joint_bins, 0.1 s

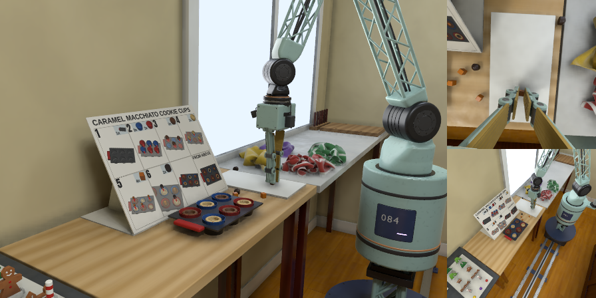R joints 46 23 137 0 20 49, 376 -362 39, 0 0 -100, -100 9 0, 13. Torso joints 13. Base. Camera 1518 131 397, -84 -50 -21, -52 85 2

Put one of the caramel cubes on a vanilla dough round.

128 127 128 128 129 128 14 128 128 128 128
